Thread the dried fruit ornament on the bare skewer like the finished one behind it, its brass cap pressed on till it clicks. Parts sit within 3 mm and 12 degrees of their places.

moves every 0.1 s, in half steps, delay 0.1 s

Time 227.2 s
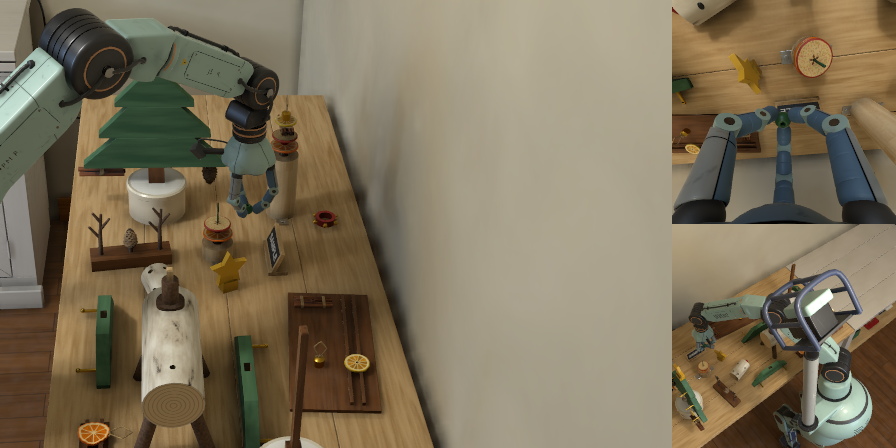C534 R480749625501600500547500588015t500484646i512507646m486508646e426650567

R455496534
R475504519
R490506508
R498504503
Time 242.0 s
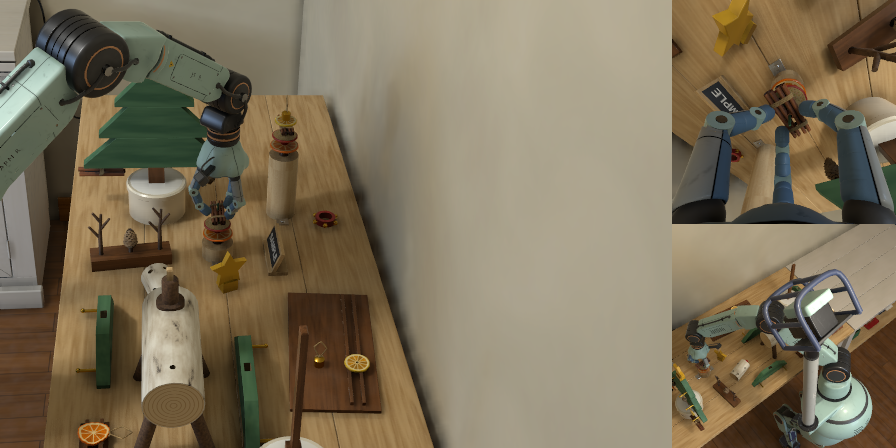C534 R470759635500600500436500577028t500479645i525514647m484506644e424654574

Rt500498500i502501500m498501500
Rt500496500i503502500m496502500
R500496500t500489501i508505500m487509501
R501492498t500489501i507504499m487510501
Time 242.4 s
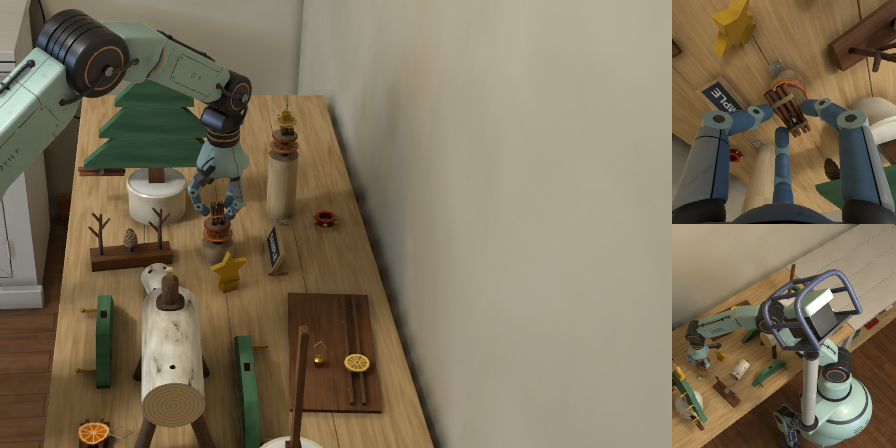C534 R470759635500600500436500577034t500476645i527515647m482507644e424654574

R508484491i502502499m490508501
R517478478t500496501m495504501
R535478456500498500500i498499500
R550482437500494500500m499501501
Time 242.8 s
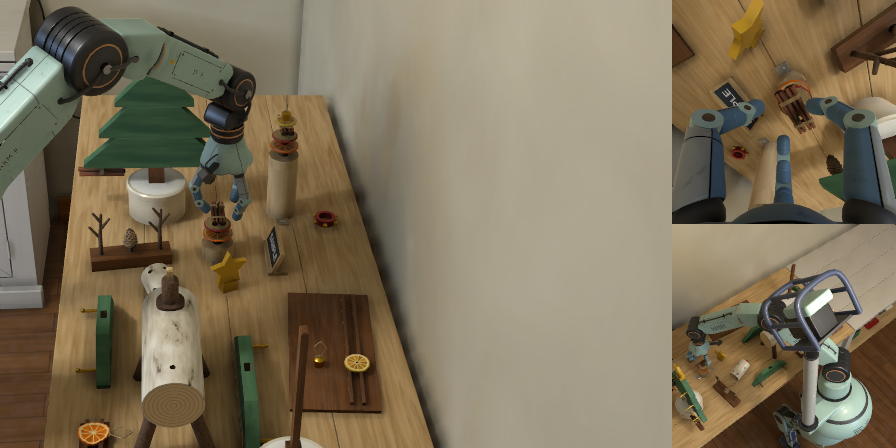C534 R474755630500600500436500577054t500466646i531518646m470516646e424652570

R560486423500492500500t500499500
R564490418500492500500
R566492417498490499500
R569494414498488499500
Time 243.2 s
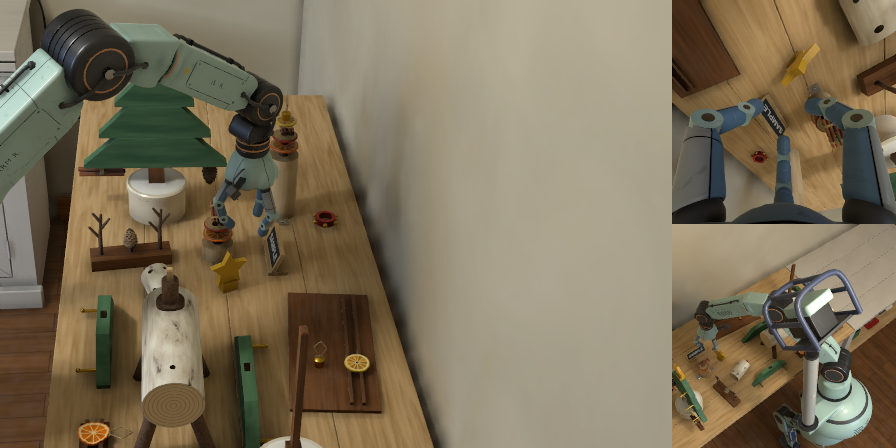C534 R487753613500600500431500572054t500465646i530518647m469517647e429649561

R569498414500488500500
R568500415500490500500
R568504415498490499500
R566510417498488499500
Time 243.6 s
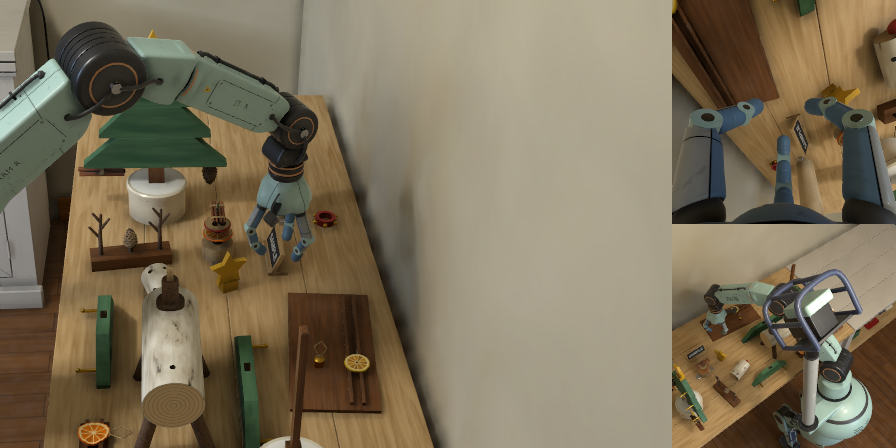C534 R501752596500600501426500567054t500465646i530518647m469517647e434650555

R566514417498488499500
R566518414498488499500
R565520419498488499500
R565524419500488500500
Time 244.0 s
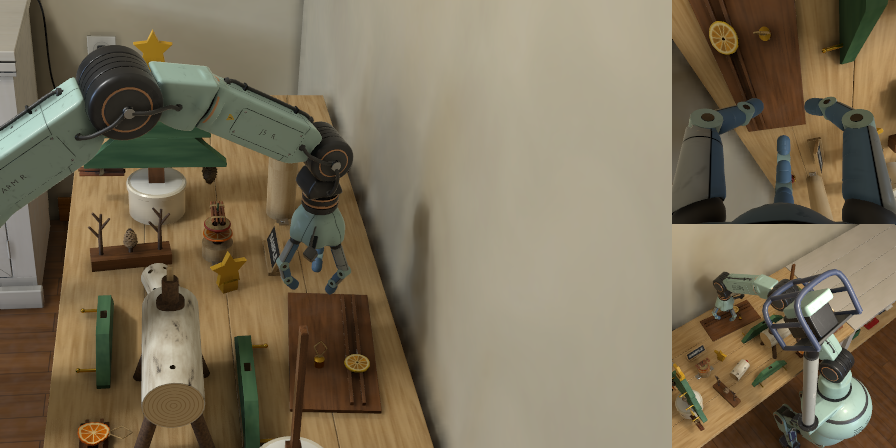C534 R515756578500600500420500560054t500465646i530518647m469517647e441655548

R565528419500488500500
R564532420498488499500
R554538432498490499500
R539540449499490497500
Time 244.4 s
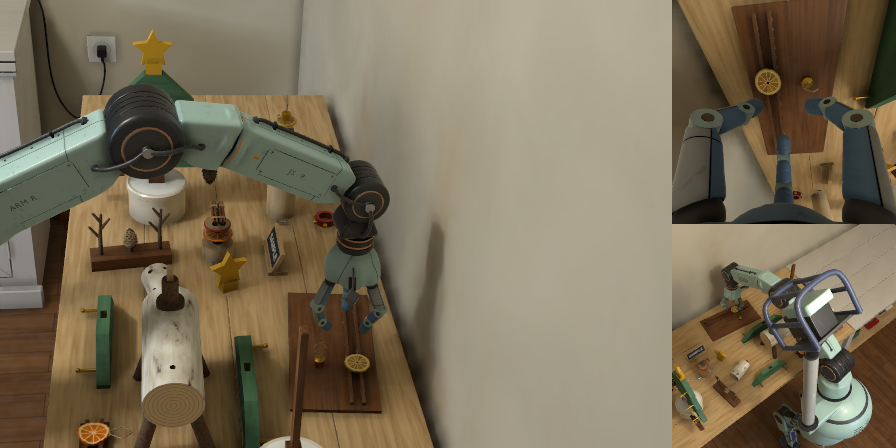C534 R530763559499600500414500552054t500465646i530518647m469517647e452668539

R523536470499490497500
R508526488500492500500
R502514501
R499508502500498500500
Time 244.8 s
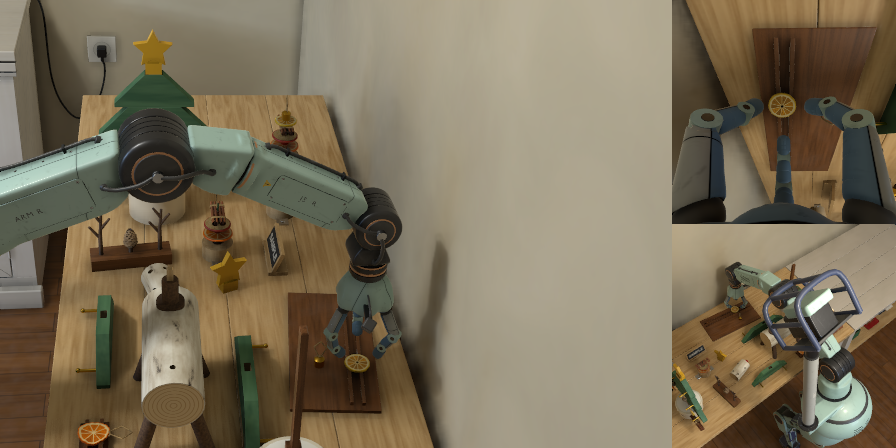C534 R533769555499600500411500547054t500465646i530518647m469517647e454673538

hold
R500500500
hold
hold
R501510503t500497500i503502500m497502500
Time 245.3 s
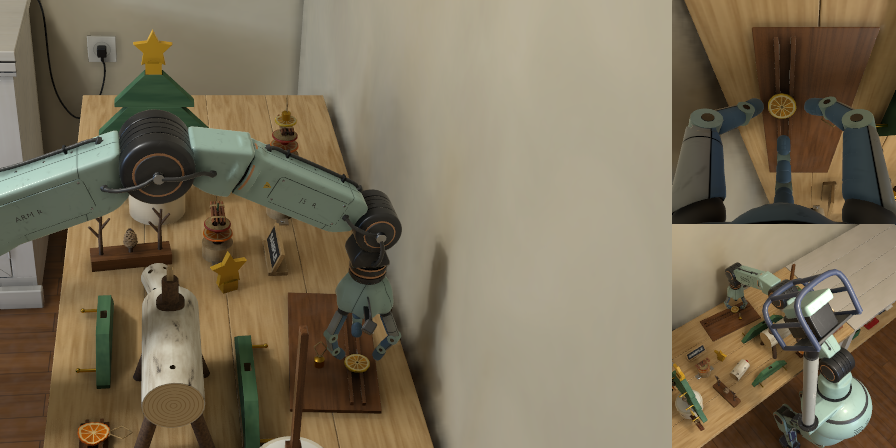C534 R533769555500600500411500546054t500465646i530518647m469517647e455674538

R498522506
R498534506t500497500
R498540506m499501500
R499536504
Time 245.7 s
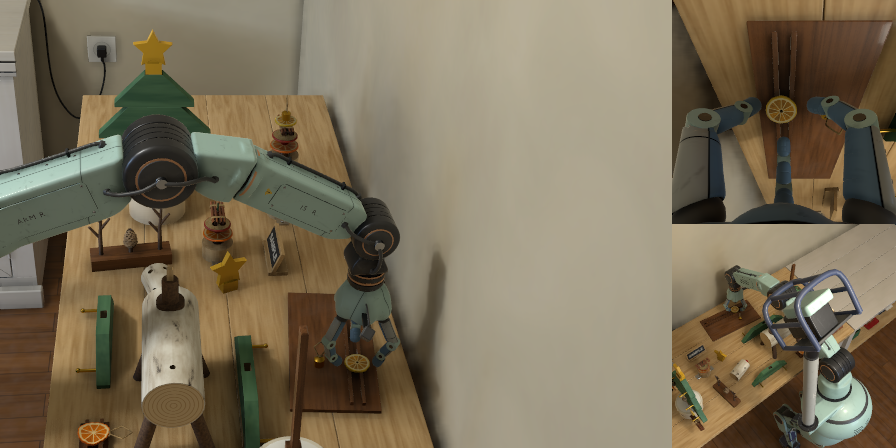C534 R533775556500600500411500546060t500462646i533519647m467519647e455676539

R501524503
R500512500
hold
hold
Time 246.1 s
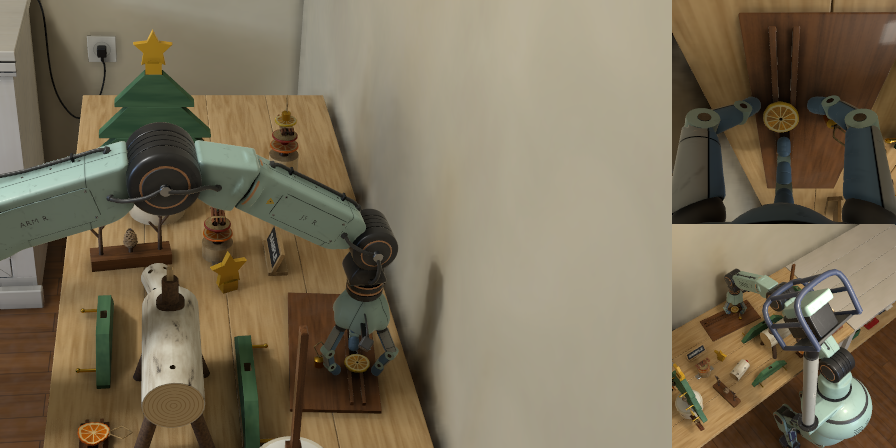C534 R533779557500600500411500546061t500462646i533519647m467519647e456679539

R500500500
Rt500505500i496497500m504498500
R500502500
Rt500505500i496497500m504498500
R500502500t500505500i496498500m504498500
Rt500505500i496498500m504498500
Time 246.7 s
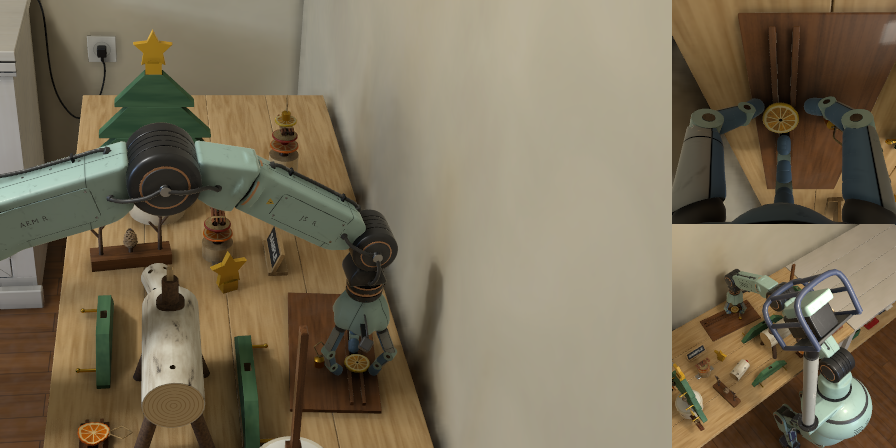C534 R533780557500600500411500546051t500467646i530517647m471517647e456679539

Rt500505500i496498500m504497500
Rt500505500i496498500m504497500
Rt500505500i496498500m504497500
Rt500499500i496498500m499500500
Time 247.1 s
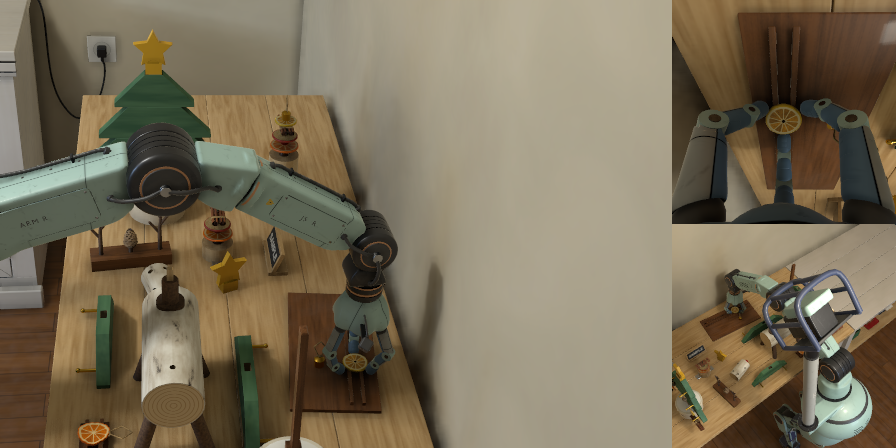C534 R533780557500600500411500546042t500472647i526515647m474515647e456679539

Rt500502499i497498499m503498499
Rt500505498i494496497m507496497
Ri496497498
R500498500
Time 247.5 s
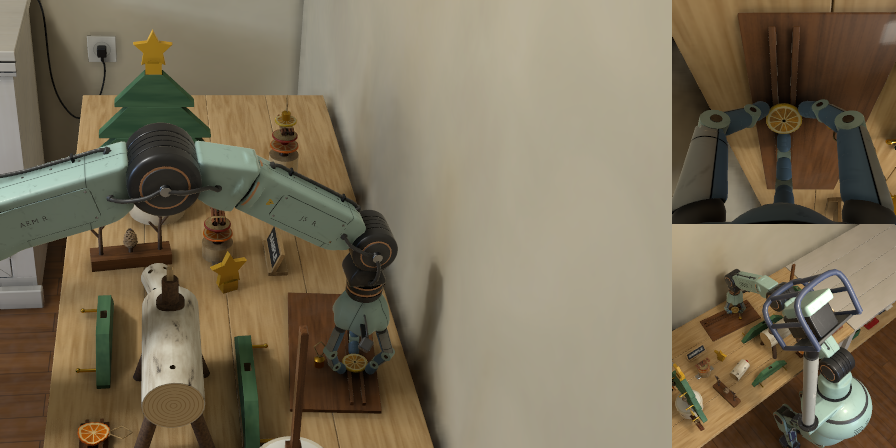C534 R533780557500600500411500546039t500473646i524514646m475514647e456679539

R500492500i495497498
R499478502t500506498i494497498m506496498
R498462503i493496498m507495498
R490440510500502500500
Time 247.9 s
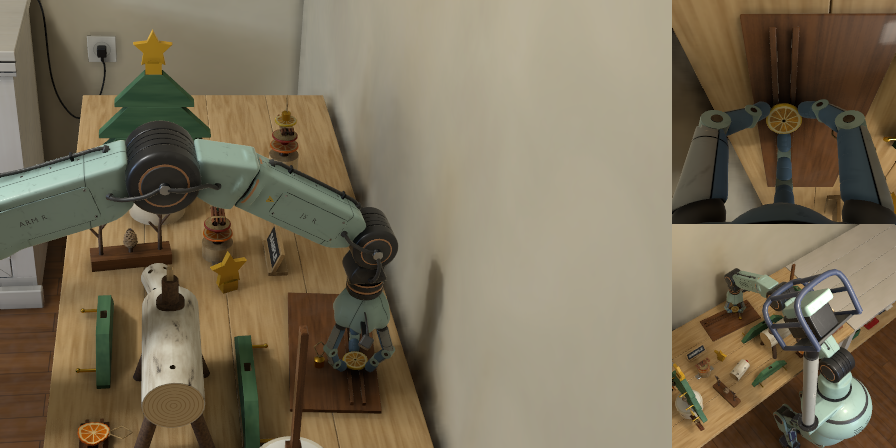C534 R533776557500600500411500546038t500474646i523514646m476514646e455676539

R483426522500504500500t500506498
R468426543500506500500
R454434560500508500500
R443448573500510500500
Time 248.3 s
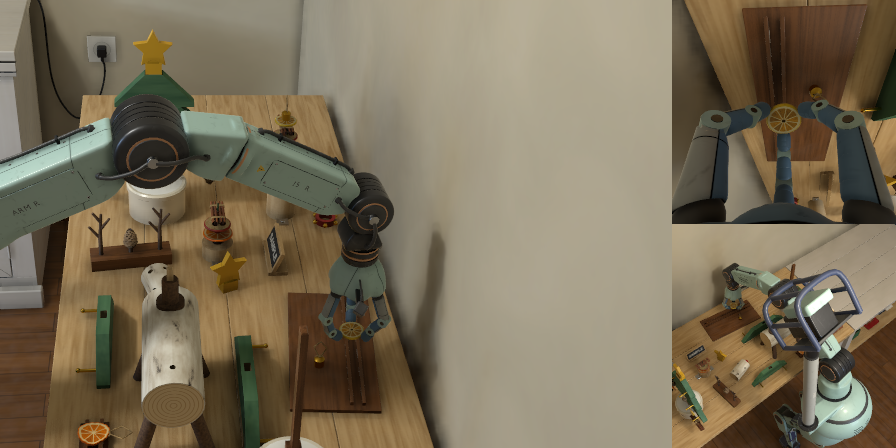C534 R529763562500600500413500549038t500474646i523513646m476513646e451667541

R439458579500510500500
R436470582499510502500
R437476585499512502500
R438482584502512501500
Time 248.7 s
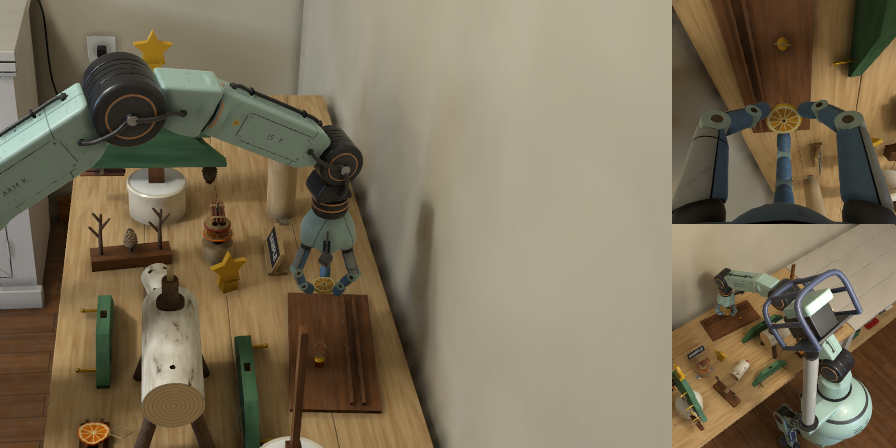C534 R516754578501600499416501555037t500474646i523513646m476513646e442656547

R436486582502510501500
R436490582502510501500
R434492586501512503500
R435494584499512502500i494495497
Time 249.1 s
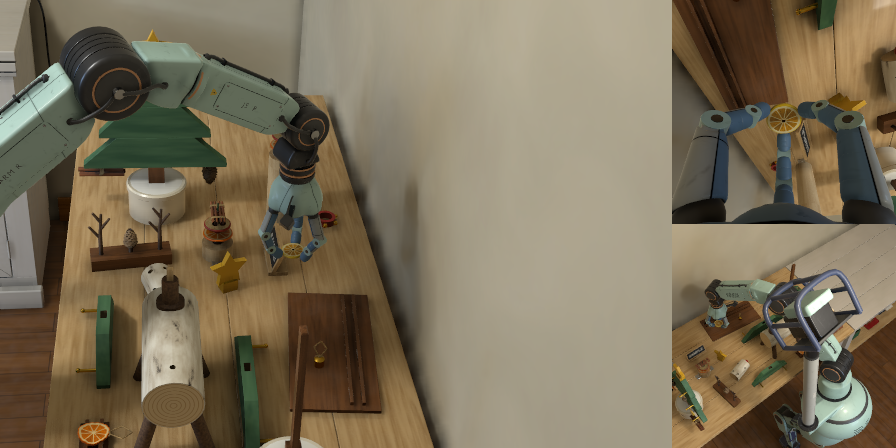C534 R502750597501600500421501562037t500474646i523513646m476513646e435651554

R434496586500512500500
R435496584502510501500
R436494582502510501500
R434496586502512501500
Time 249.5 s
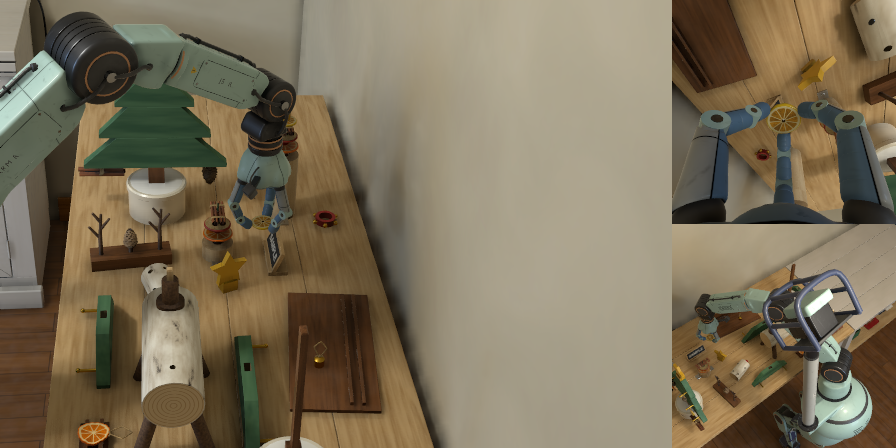C534 R488749615501600499427501568037t500474646i523513646m476513646e429650562

R435498584500512500500
R444500575500510500500
R453502565502510501500
R469506542502508501500
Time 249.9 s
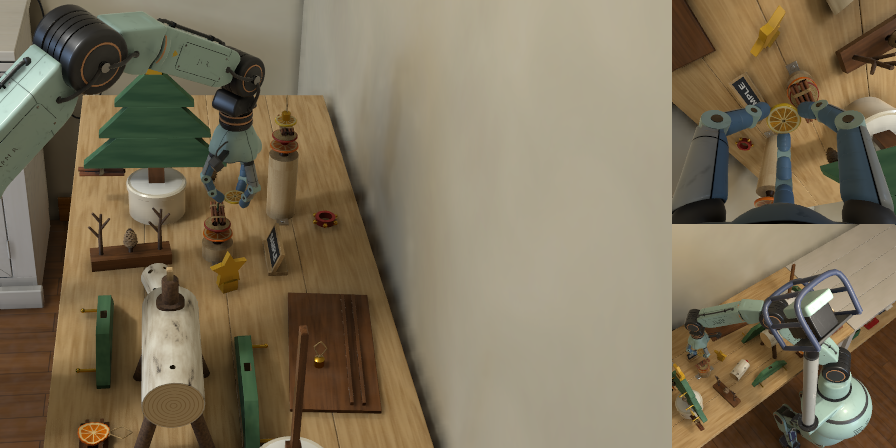C534 R474749633501600499433501574037t500474646i523513646m476513646e423651571

R484508520502508501500
R494508505
R499504502i495495498m506494497
hold
